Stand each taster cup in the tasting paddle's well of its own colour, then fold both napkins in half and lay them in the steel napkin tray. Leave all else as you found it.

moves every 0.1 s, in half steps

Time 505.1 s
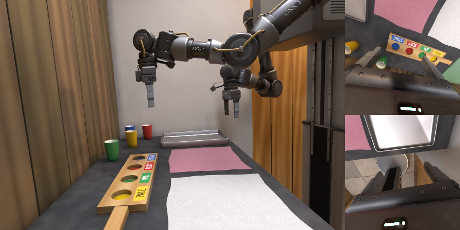C506 R569536500500600500489500599110e634506535 L477512430500600500510500401110e550475408

R500502500 L500502500
B496500498
B485500492
B471500483
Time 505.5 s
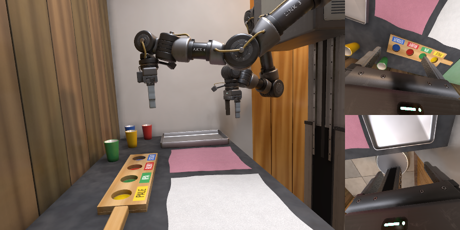C506 R572537501501600500490500600110e637506535 L480513432501600500509500400110e552475409

B458501475
L513492504 B448502469
R510500503 B442502467
B439502468
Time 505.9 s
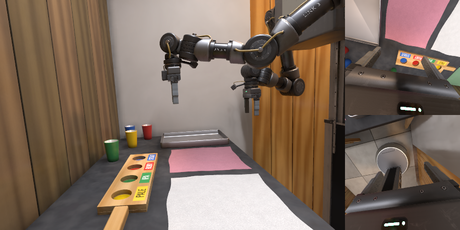C506 R601536509500600500500500600110e665506536 L503512448500600500500500400110e569475418

B440502468
B447501471
B455501475
B468501482
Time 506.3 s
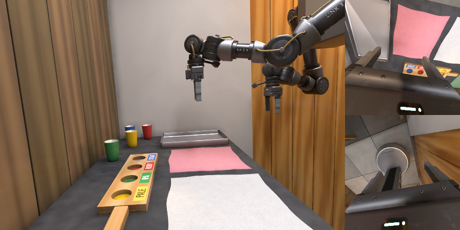C506 R628536512500600500508500600110e695506534 L525511460500600500492500400110e590475425

R494504500 L494506500 B482500489
R491504499 B495500500
B500500509
B501500520
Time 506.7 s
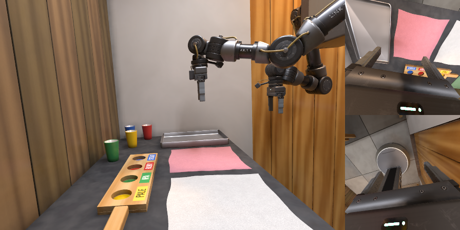C506 R629537512500600500507500600110e700506533 L526512459500600500492500400110e594475425

B500500531
L507498496 B500500542
B500500551
R498502498 B500500559
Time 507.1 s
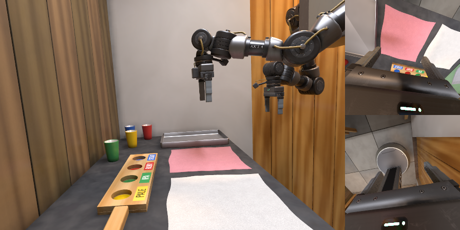C506 R623536504500600500494500600110e691506535 L528512438500600500505500400110e598475415

L495506497 B500500566
B500500572
B500500576
B500500578
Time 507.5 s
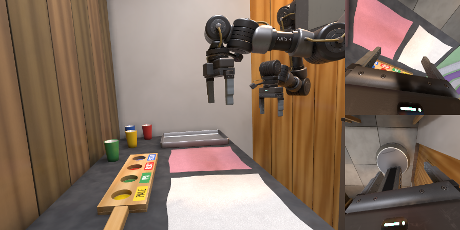C506 R613537491500600500475500597110e673506534 L533512408500600500524500403110e608475397

B500500579
B500500579
R500502500 L500502500 B500500578
B500500573
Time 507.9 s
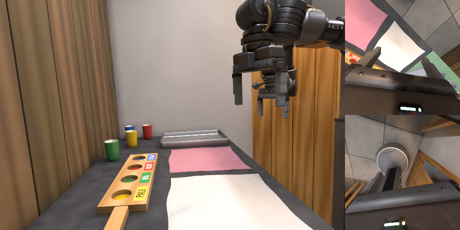C506 R606536471500600500451500587110e655506529 L551512370500600500549500413110e624475381

B500500567
B500500561
L499500502 B500500553
B500500544
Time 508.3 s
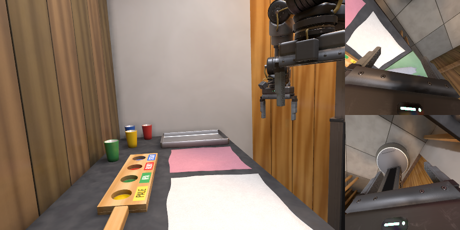C506 R605536457500600500436500577110e641506523 L567512348500600500563500423110e638475371

L496502503 B500500534
B500500524
B500500513
R501502503 L498502503 B503500502
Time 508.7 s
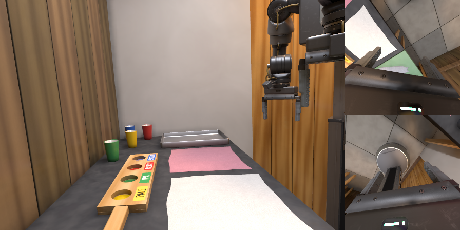C506 R605536452500600500432500573110e636506519 L574512341500600500568500427110e645475368

B510500493
L497502501 B521500486
B533499480
L494508494 B543499473
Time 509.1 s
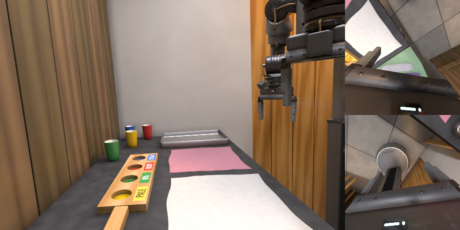C506 R598536450500600500435500576110e632506516 L561511340500600500564500424110e636475364

B551499469
R496504500 B558498466
L499502502 B564498461
B565498461
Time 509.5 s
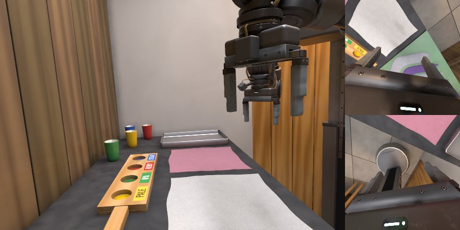C506 R577536443500600500443500583110e620506505 L530512337500600500556500417110e608475354

B566498460
B567497459
L499502502 B564498462
B557498467
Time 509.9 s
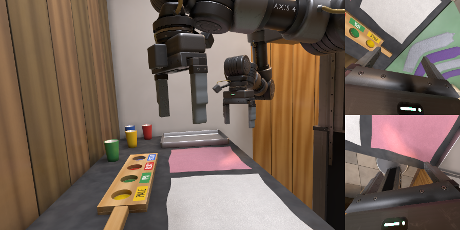C506 R554537437500600500453500589110e605506494 L495512338500600500546500411110e575475346

B550498471
B541499475
B532499483
L507498497 B521499488
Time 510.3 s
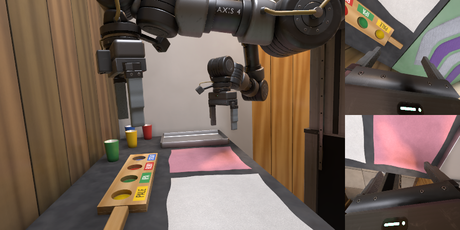C506 R541537435500600500460500592110e594506488 L475512341500600500540500408110e552475342

B510500494
R504500499
hold
hold
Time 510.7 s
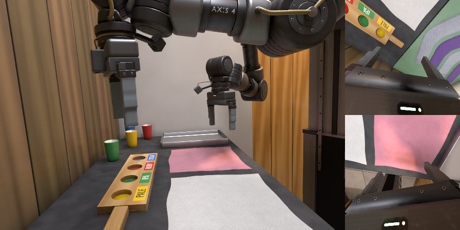C506 R541536435500600500460500592110e592506487 L474512341500600500539500408110e549475342

hold
hold
L498504500
hold
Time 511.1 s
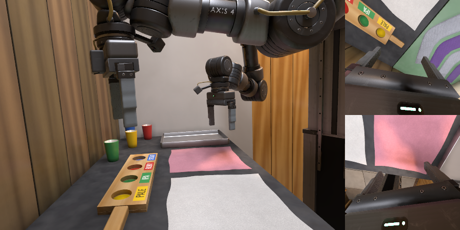C506 R540536435500600500460500592110e592506487 L473512341500600500539500408110e550475342

hold
hold
L494504499498502502500
L486508497495504505500
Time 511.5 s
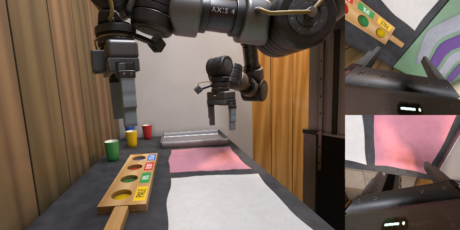C506 R541536435500600500460500592110e592506487 L473512341499600499538499408110e549475342

L476512495491506513500
L468516496490510518500
L460520498487516524500
L450522504486520528500
